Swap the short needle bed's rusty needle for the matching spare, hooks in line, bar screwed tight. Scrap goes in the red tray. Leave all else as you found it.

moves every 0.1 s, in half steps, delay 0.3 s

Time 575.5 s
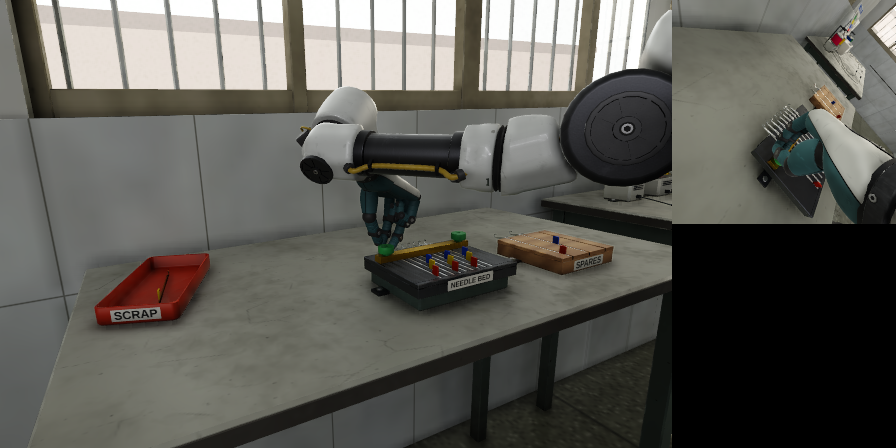C513 R517546418498600502572500569000t525547620i523556624m507562626r490543556l478542551e565502348

R505504481494502497500t492497502i499496499m498492497
Rt492496502i499497499m498493497
Rt492495502
R501496497500500500500i500497499m499493497
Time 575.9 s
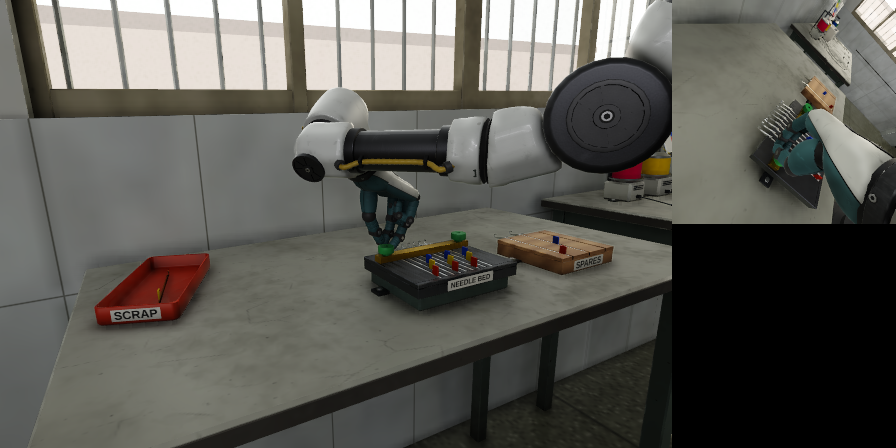C513 R518546418498600503580499561000t524547620i524557625m508561626r490543556l478542551e562499350

hold
R501496493t493496502
hold
Rl500500501
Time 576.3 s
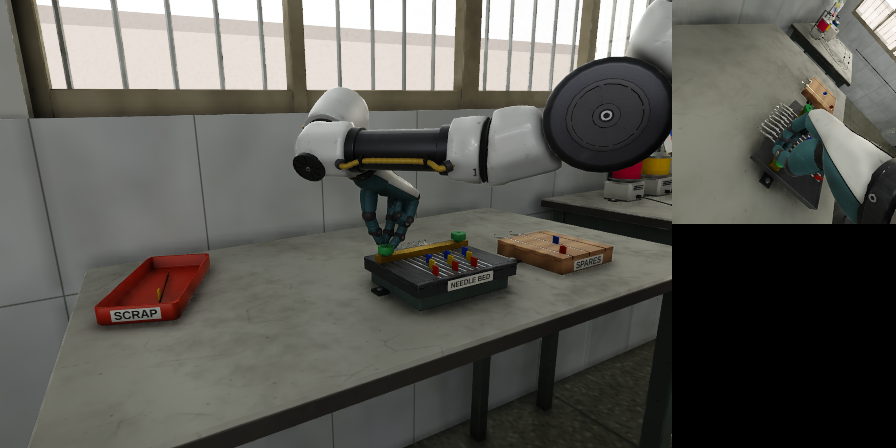C513 R518546419498600504580500561000t522545621i524557625m506560626r490543556l478542551e562499351

hold
R501496497500500500500m500494498
Ri499497499
Rt495499500
hold
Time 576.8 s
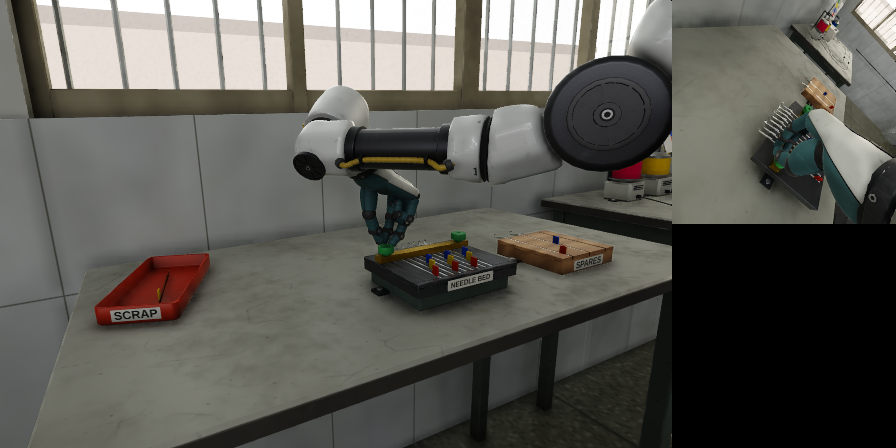C513 R518546419498600504580499560000t521545621i524556625m506559626r490543556l478542551e562499351

R501496497500500500500r500500501l501499501
Rt497499501
hold
hold
Rt498501500
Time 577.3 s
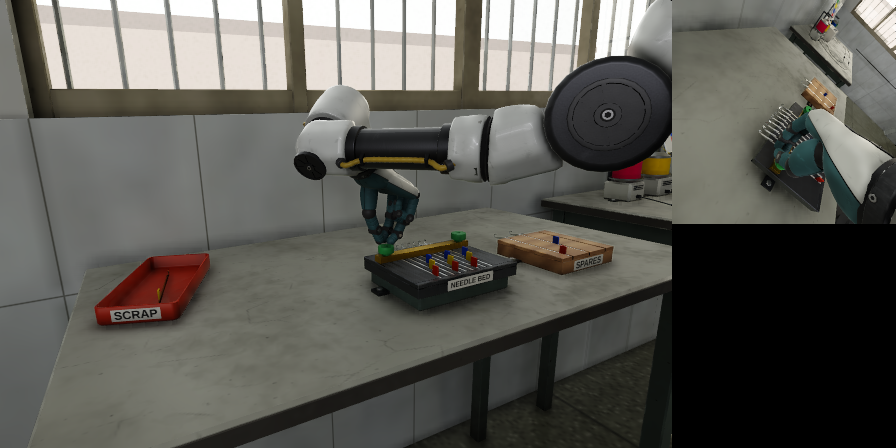C513 R518545420497600506580499560000t518543622i523555624m507556625r490543557l478542552e562499351

Rt498499500i500499500m500499499
Rt498492501i500505501m500505500r500499502l500500502
Rt497484502i501512501m500512501r500498506l500499504
Rt497481502i500514500m500514501r500499504l501497505
Rt496482502i500510500l501498504
Rt499491500r500500502
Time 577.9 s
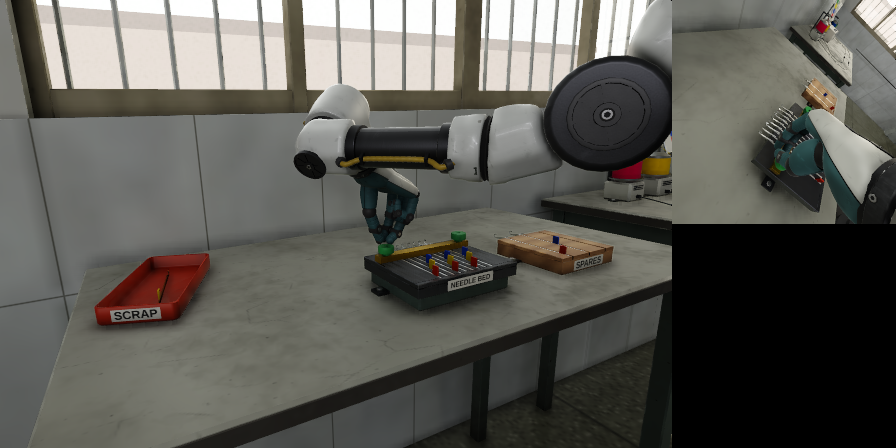C513 R518545420497600506580499560000t518543622i523556625m507556624r490542558l478541553e562499351

Rt500498500l500500502
Rr500500502
Rr500500502l500501501
hold
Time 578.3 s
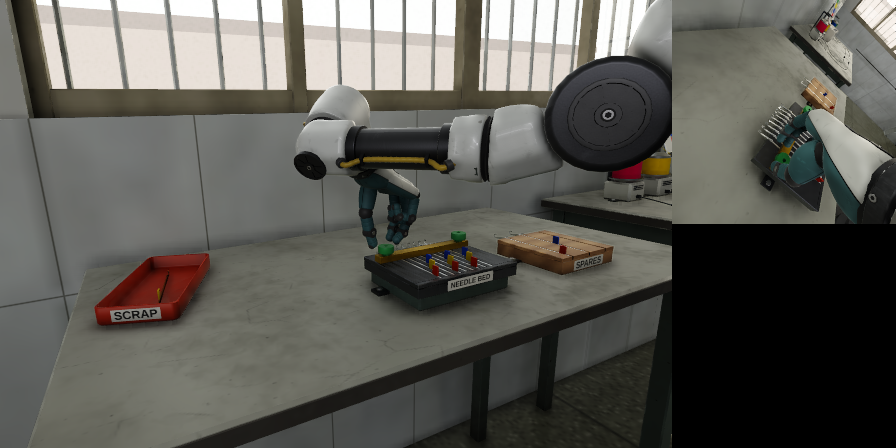C513 R518545419497600505580499560031t515523624i523569625m507569625r490541563l479538558e562499351

Rr500499501
Rr500499501
hold
R500498496500498500500t500498500i500502500m500502500
R504504482499484498500
R507512464496464497500
R509514458495440496500
R508508468494420494500t500501500
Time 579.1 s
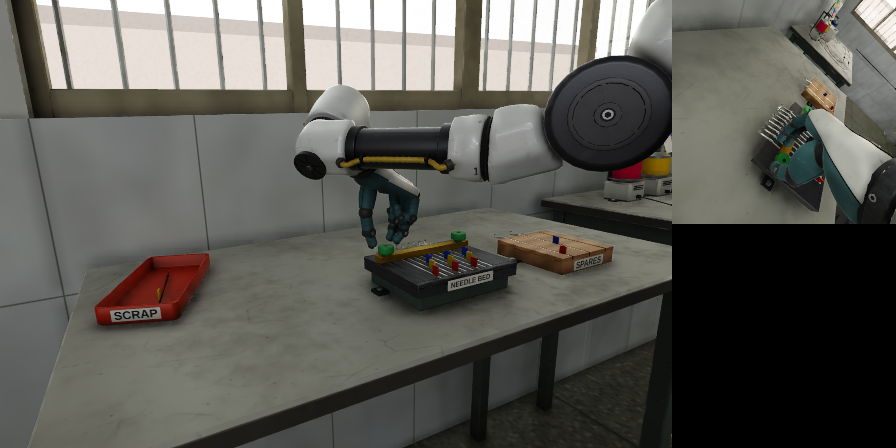C513 R518545419497600505580499561032t515523624i523570625m507570625r490540566l479539559e562499351

R505504481497410495500t500506499i500498499m500497499r500500499
R501506490498410497500t501514497i499491498m499494498r500500497l500500498
R499508494500424500500t502522494i499485497m499490497l501500497
R496508493500444500500t502520494i499483497m499491497r500500497
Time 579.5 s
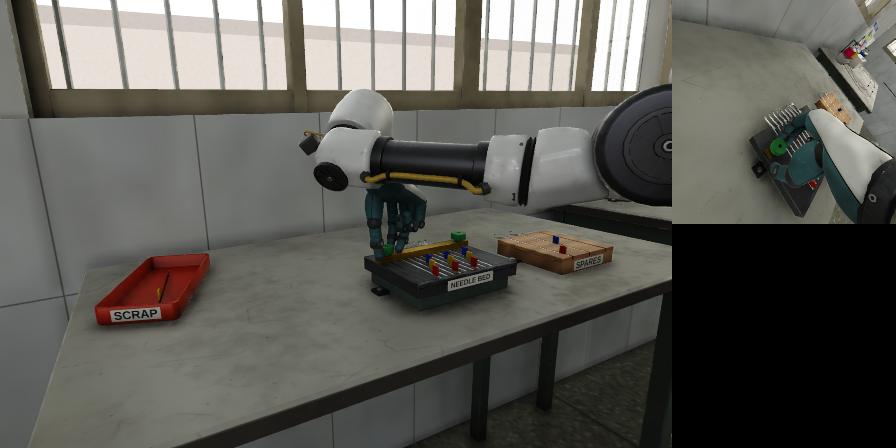C513 R519548413498600502558500582035t515522624i524573625m507572625r490540566l479539559e571506342

R492506490498468501500t501514495i499483497m500493498r500500497l501501497
Rt501511495i499481496m500495498r500500497
Rt501510496i500480496r500500497l500500498
Rt501512495i500477495m500494498r500500497l500500498
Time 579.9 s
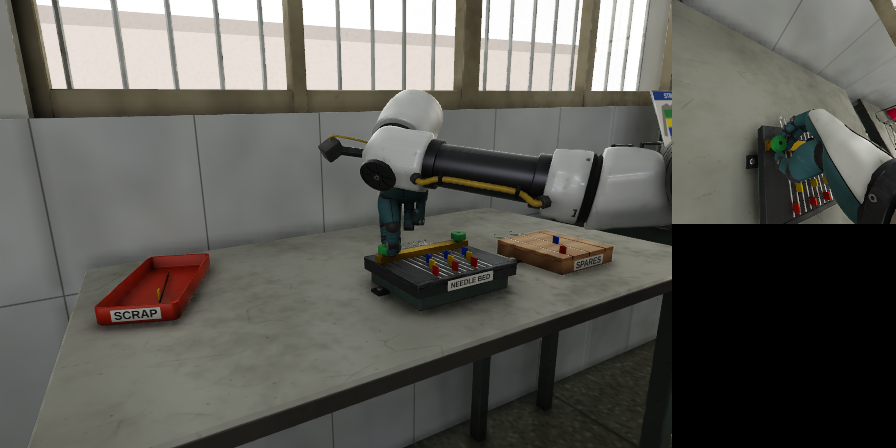C513 R521548413500600501502499600013t516541620i523575625m506563622r490540563l479539557e582512338

Ri500476495l500500498
Rm500495499r500501498l500501498
Rt502512495l500501498
R490506490r500501499
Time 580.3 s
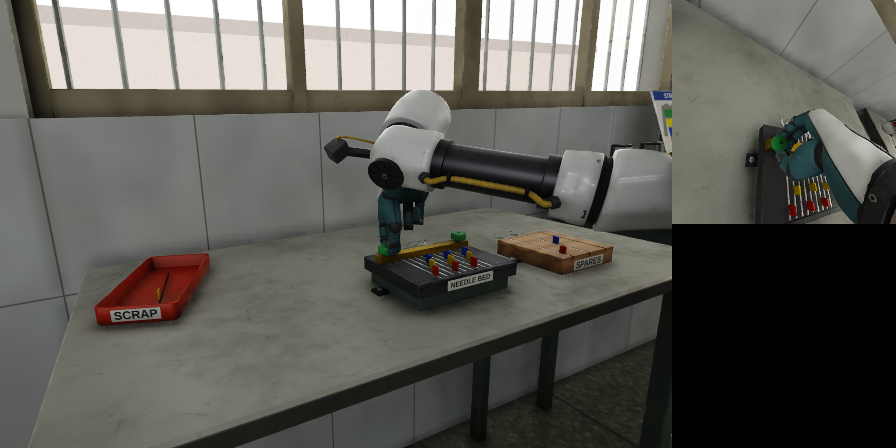C513 R521548413500600502497498600010t516542620i522575625m506560622r490540559l479540554e584512338

Rr499501499l500501499
R492504490499498503500t501507497i500487498m500498499r500501500
R497500495507500505500t500501500i500499500m500499500r500500501l500500501
R501496497510500506500t500498500i500502500m500502500l500499501
R499494498506500503500t500496500i500503500m500504500r500499500
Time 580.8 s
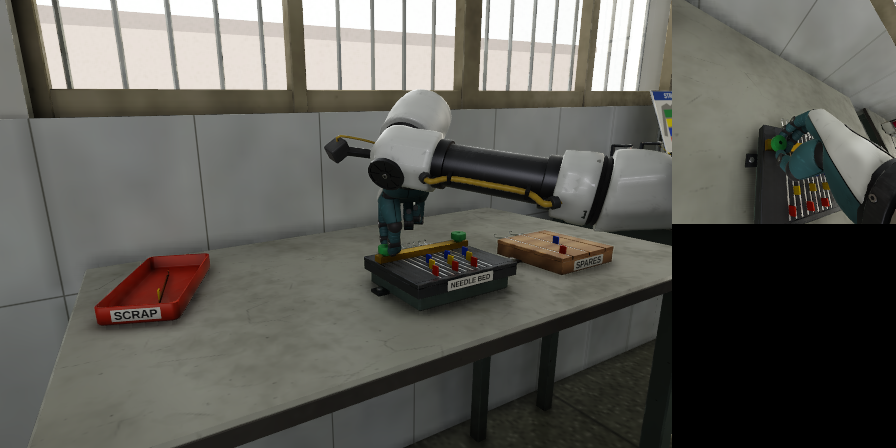C513 R521548413500600502497498600010t516542620i522575626m506559622r490541557l478542551e584512338

R496490500501498502500t499487502i500506500m500511501r500499501l500499501
R494486506498492501500t499484503i501506499m500513502r500498503l500500503
R493480508498484501500t499485503i502503499m501515502r500500506l500500503
R491478509498482501500t499490502i501497500m501513502l501499502
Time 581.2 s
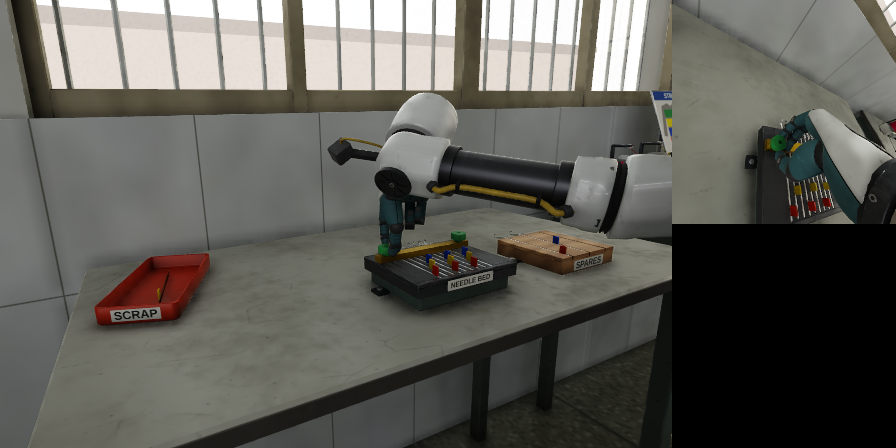C513 R521548413498600507497493600016t516539620i522579626m506562623r490541558l478541552e586513336

R492480507500482500500t500494501i501493500m501503501l500500502
R492478507500482500500i500492500m500497500r500500502l500500502
R495480503500484500500i500495500m500496500r500500502l500500502
Rl500500502
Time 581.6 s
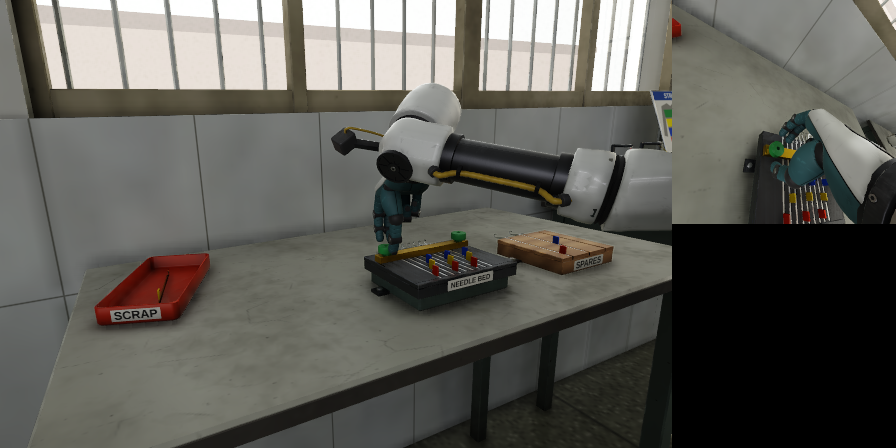C513 R519545414497600506487494599043t515522624i523581625m506578625r491540563l478540555e586513338

Rl501499502
Rl501499502
hold
Rt500499500
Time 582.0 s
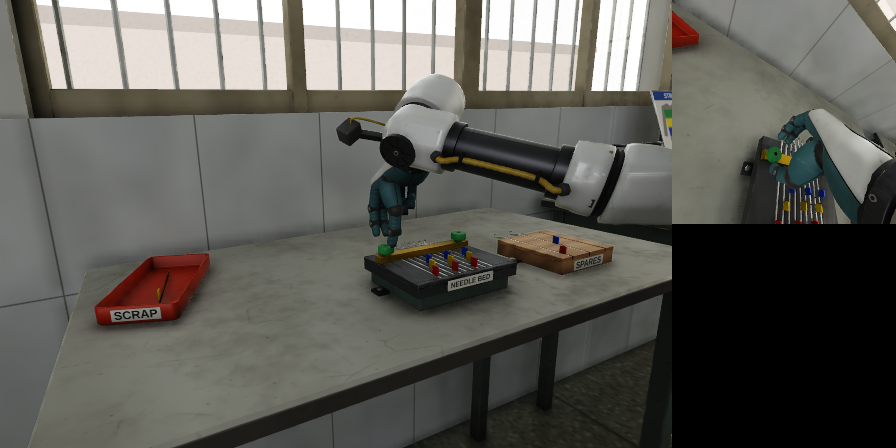C513 R519542415496600505478494597039t515520624i523574625m506575625r491540565l478540558e587513340

hold
Rt500502500i500497500m500497500
R500502500496490497500t500507499i500496499
R499506503492480493500t500502500i500497500m500497500
R499510503492480493500t500504500i500498500
R498514501495484496500t501513498i499493499m500493498r499500498l500500498
R499516498t500502500i500498500m500498500r499500500l500500499
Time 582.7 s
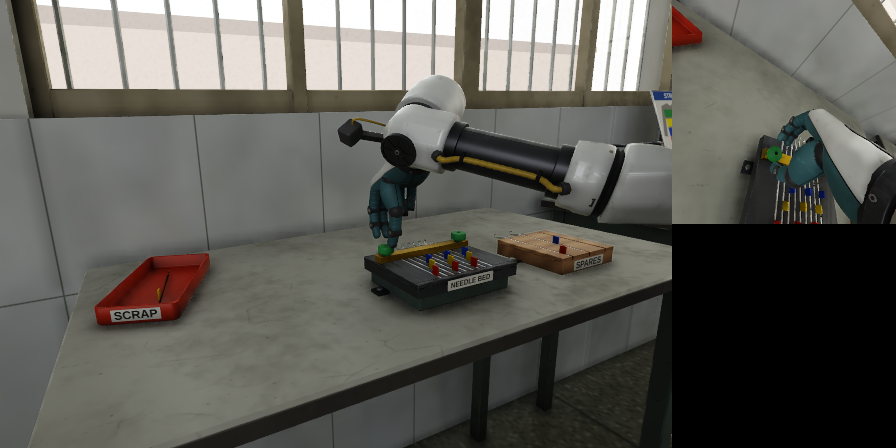C513 R519543415497600504474496597033t515523624i523571625m506572625r491540566l479539560e587513340

R501514497499496498500t501511498i500494499m500493499r500500499l500500499
R501510497t499493502i501503501m500502502r500500501l500500501
Rt499492502m500503501r500500501
Rt499490502i500504501
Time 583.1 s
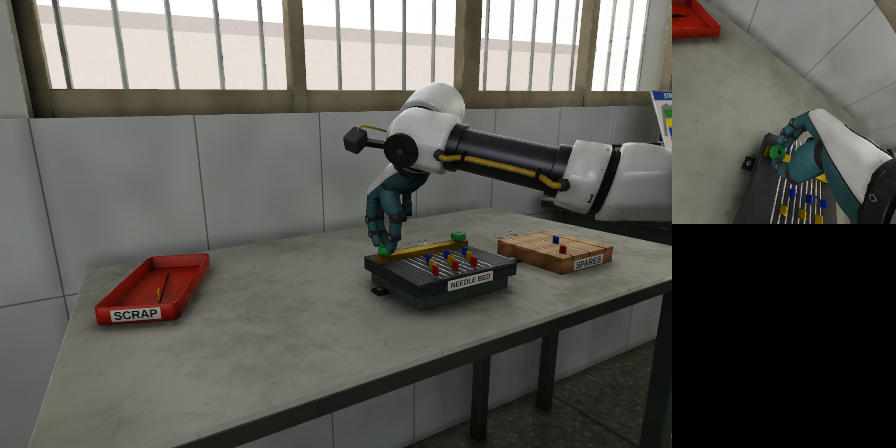C513 R518546416500600500465500594023t515529623i523567625m506568624r490540565l479539558e588513343

Rt500503500i500495500m500495500
Rt500507500m500495500
Rt501508500i500494500m500494500
Rt500503499i500499499m500499499
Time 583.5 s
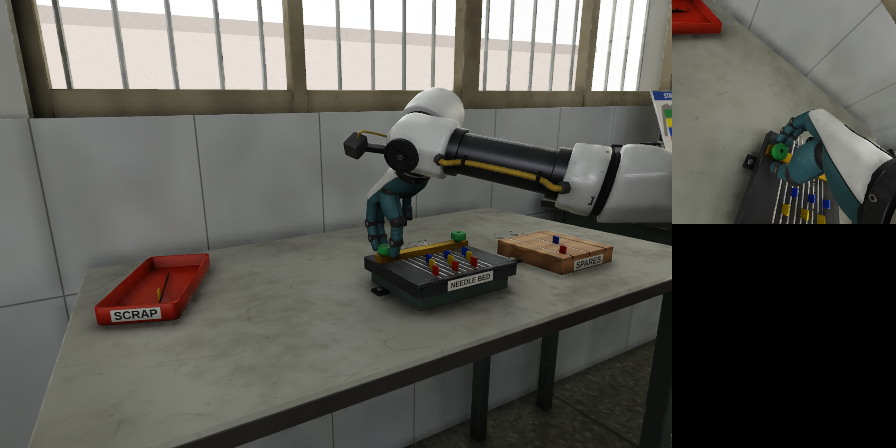C513 R519548416501600500465501594032t514522625i524569626m506570625r490540566l478539559e589513343

Rt501512496i499493498m500495498r500500499l500500499
Rt502523492i498488496m499490495r500500497l501500497
Rt503529489i498484495m499487494
Rt503526490i498486495m499489495r500500497l501501497
Rt503520493i498488496m500491497r500500497l501501498
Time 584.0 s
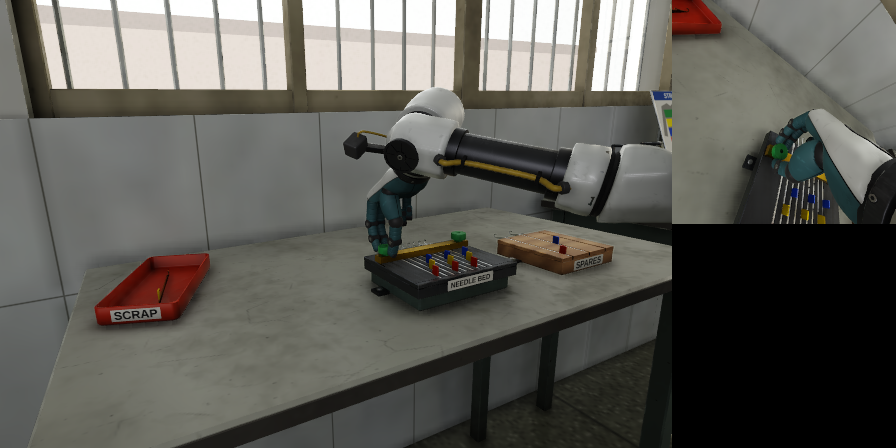C513 R519548416501600500465500594020t515529624i524565625m506564625r490540566l478539559e589513343

Rl500500498
Rt503519494i498489497m500492497r500500497l500500498
Rt503518494l500500498
Ri498490497m500493497r500501497l500501498
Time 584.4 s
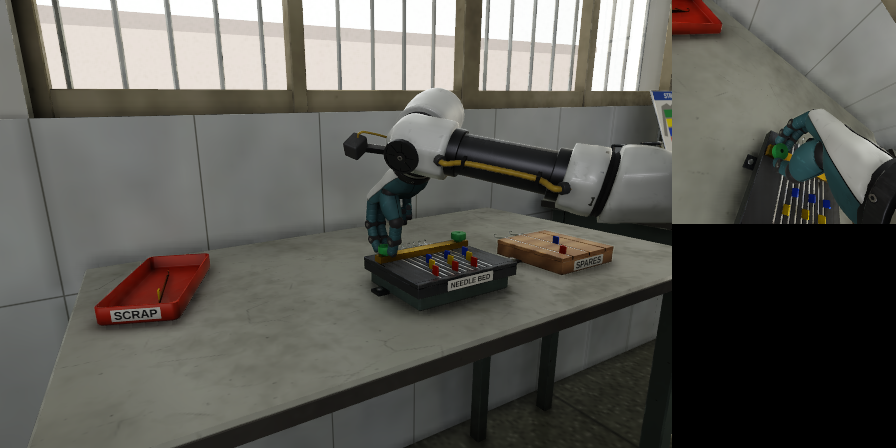C513 R519548416501600500465500594017t514531624i524564625m506563624r490540562l479540555e589513343

R501496497500502500500t503516495l500501498
R501494497500510500500i498491497m500494497
R499494498500518500500t503515496m500494498r500501499l500501499
R499494498501524502500l500501499
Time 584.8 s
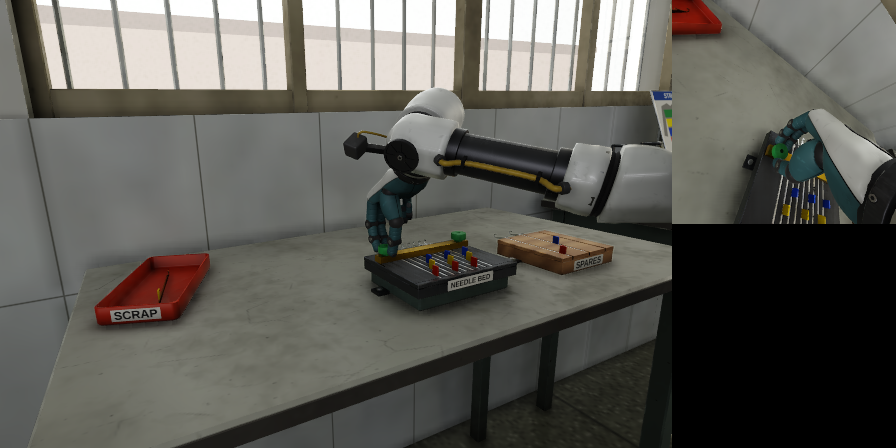C513 R519548416501600500465500594018t514530624i524564625m506562625r490540559l479540553e589513343

R501494497501524502500t503518494i498490497m500493497r500501499
R501494497500524500500t505521493i498489496m499491496r499501499
R501494497502526499500t506522493m499490496r499501499
R501494497502526499500r500501499
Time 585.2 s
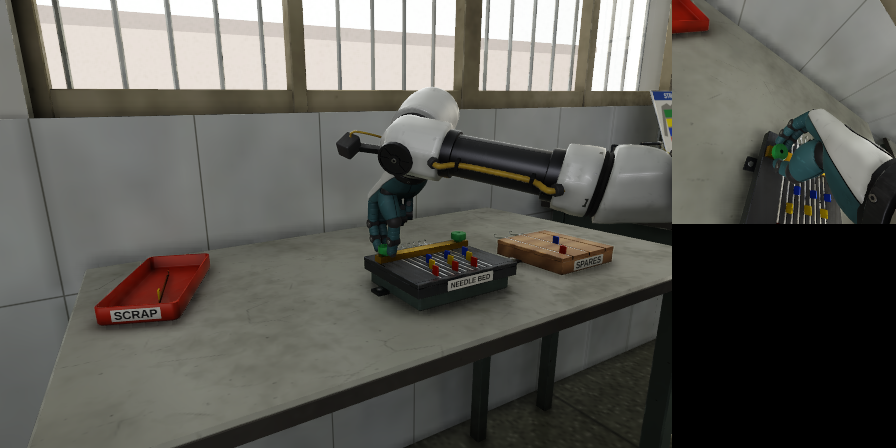C513 R518548416500600500475500597019t513529624i524563625m506563625r490541557l478542551e587513342

R501494497500524500500t508522493i498489497
R501494497500520500500t510522493r500501500
R501496497500494500500
hold
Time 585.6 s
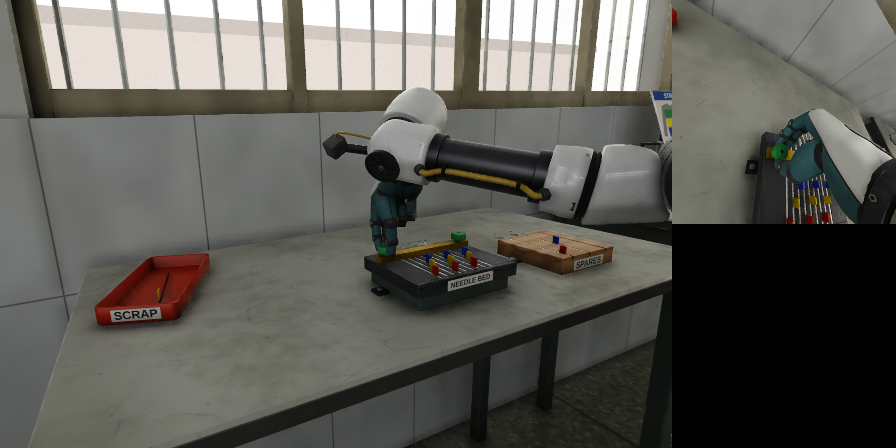C513 R518548416500600500492500600018t510530624i524563625m506563625r490542556l478542551e583512341

Rt512522492m500489495
hold
hold
Rt508515496i499493497m499493497
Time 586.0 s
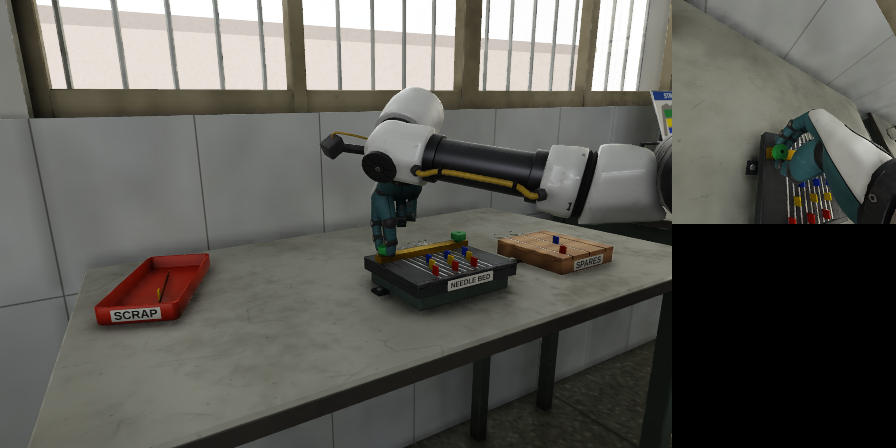C513 R518548416500600500493500600017t510530624i524562625m506563625r490543556l478542551e583512341

Rt502503499i500498499m500498499
Rt500498500i500502500m500501500
Rt500496500i499504500m500503500
Rt501494500i499507500m500506500r500500501l500500501
Rt503489500i500510500m500511500r500497503l500498504
Rt503493500m500507500r500498506l500499503
Rt503496500i500504500r500500504l501498505
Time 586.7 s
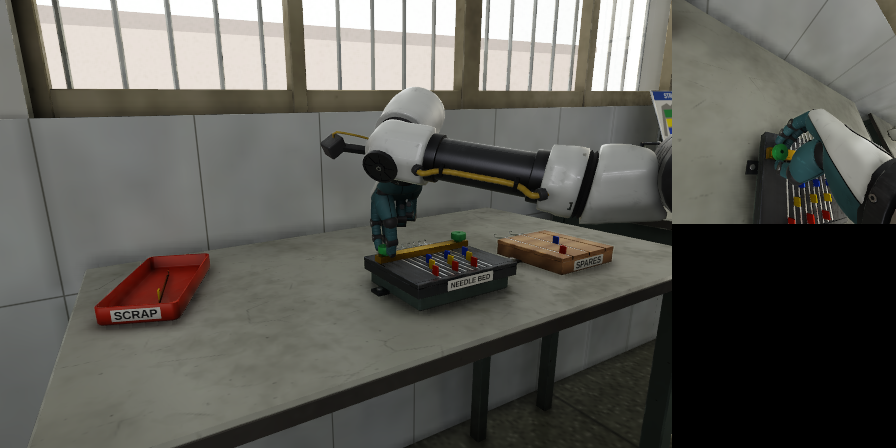C513 R518548416500600500493500600022t510528624i524565625m507566625r490543556l478542551e583512342

Rr500500503l500500503
Rt501500501r500500502l500500503
R501492497r500500502l500500502
R501478497500494500500r500500502
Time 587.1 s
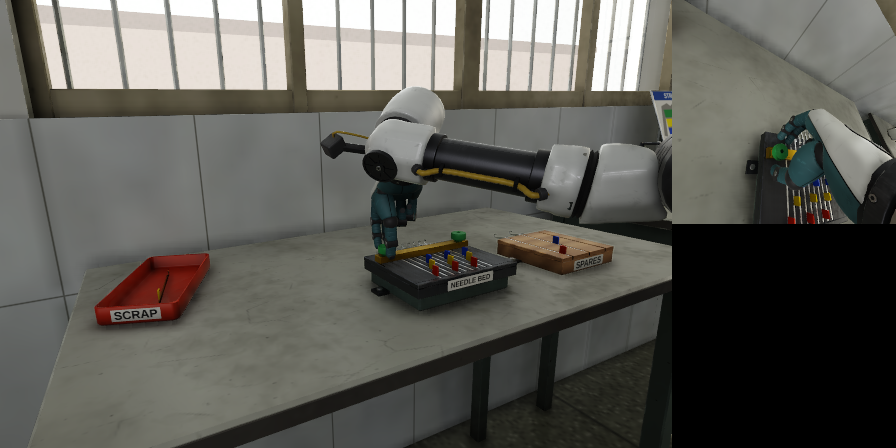C513 R518548415500600500493500600040t513519624i524574625m506574625r490541561l478540555e583512342

R498460497500484500500t501500500r500500502l501500501
R495436491502468499500r500500502l501500501
R484422479500454500500
R466424459500442500500r500499501l500499501
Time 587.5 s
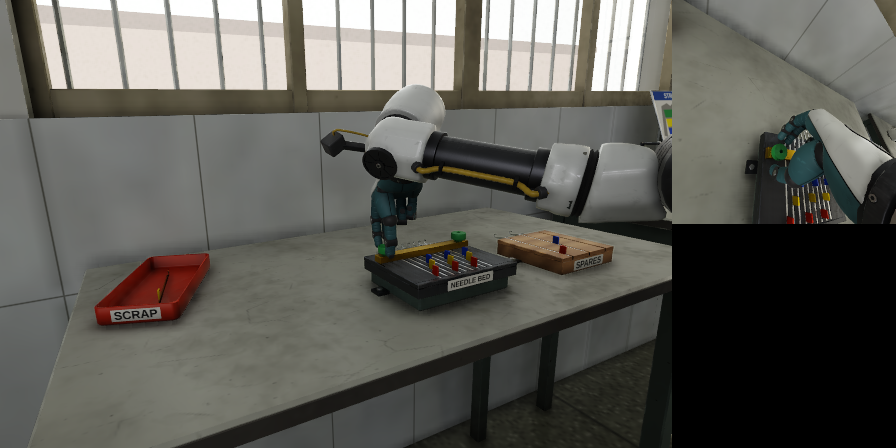C513 R518546415500600500492500600040t514519625i524574625m506574625r490541563l478540558e583512342

R451436445500434500500r500499501
R446444441500434500500
R449452446500440500500
R461466460500454500500
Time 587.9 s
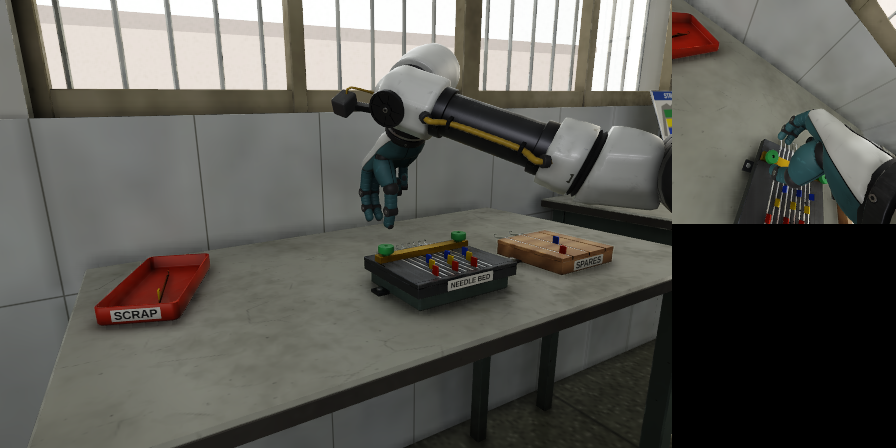C513 R515533412500600500463500593040t515519625i524574625m506574625r490541565l479540559e582512341

R476478474500470500500
R490486487
R499494494498496501500
hold
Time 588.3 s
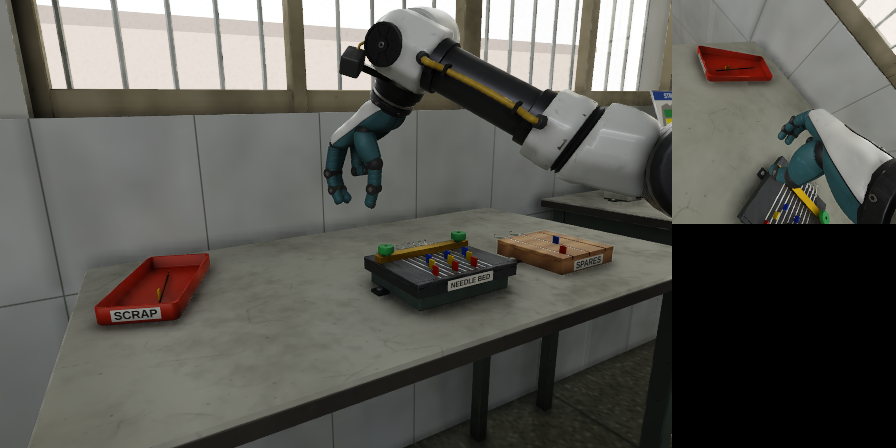C513 R505524401500600501429500571040t515519625i524574625m506574625r490540566l478539560e577510338

hold
hold
hold
hold
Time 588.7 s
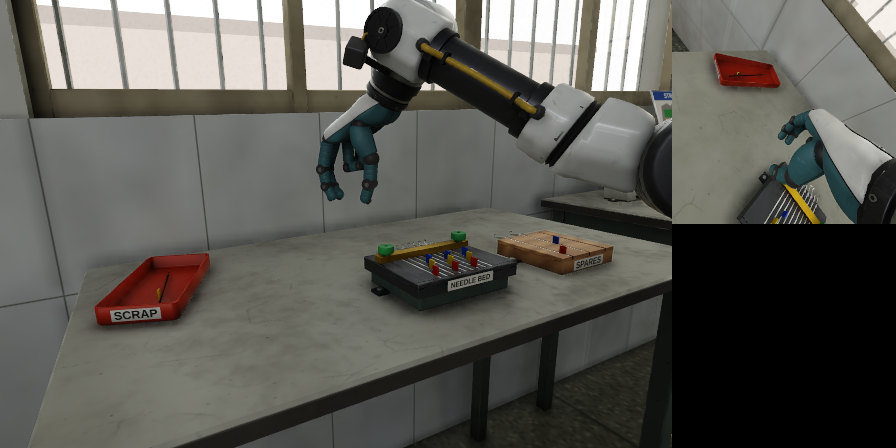C513 R504523400500600500425500566040t515519625i524574625m506574625r490540566l478539560e576510338

hold
hold
hold
hold
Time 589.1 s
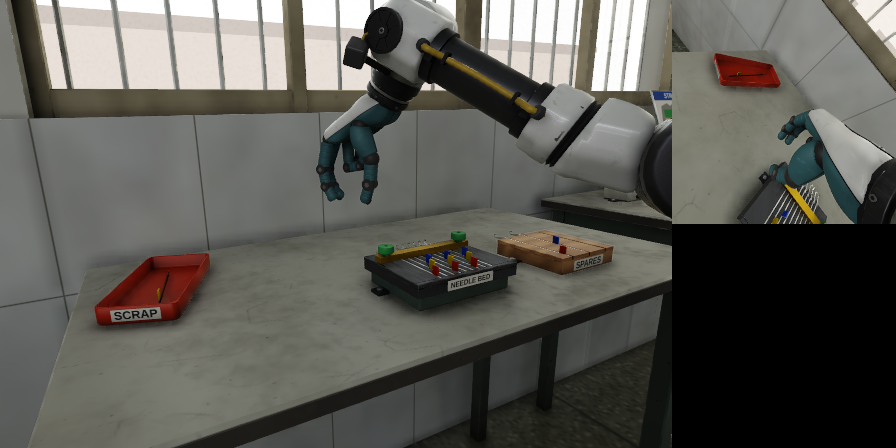C513 R504523400500600500425500566040t515519625i524574625m506574625r490540566l478539560e576510338

hold
hold
hold
hold
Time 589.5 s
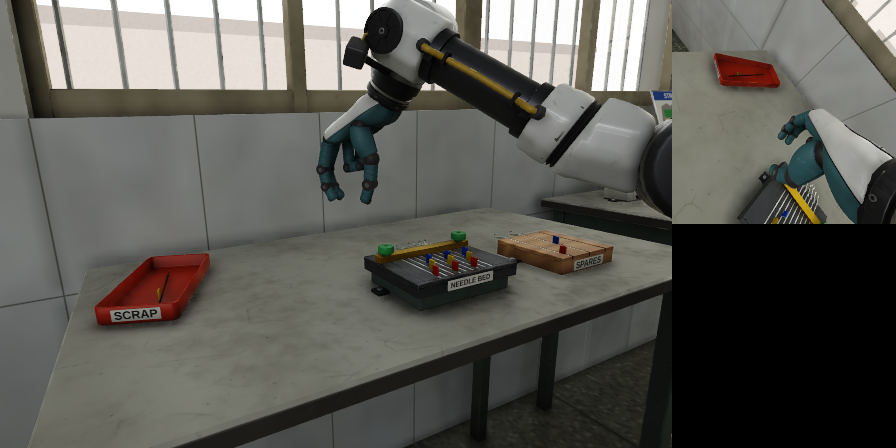C513 R504523400500600500425500566040t515519625i524574625m506574625r490540566l478539560e576510338

done
